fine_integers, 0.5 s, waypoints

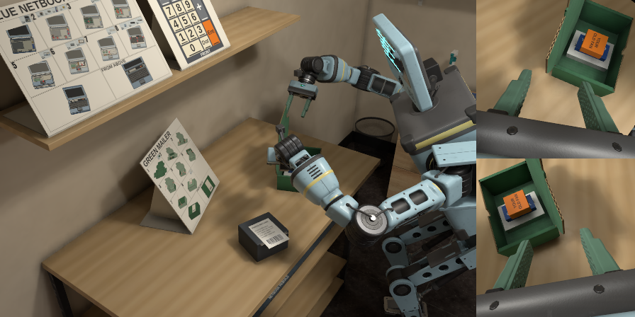R 570 -218 178, 27 67 -69, 95 -32 6, 60. L 599 140 175, 15 -70 -70, -99 -15 -6, 59. Base. Camera 524 1472 1075, 14 -82 -55, -99 -15 -2
57019,-21815,17800,-20654,-15205,-9248,5963,59876,14019,17481,19021,-16818,8531,5891,0,0,0

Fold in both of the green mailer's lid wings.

57900,-19412,15405,-20209,-15633,-9072,4529,60445,11475,15046,18656,-17118,8382,4504,-18,0,-1
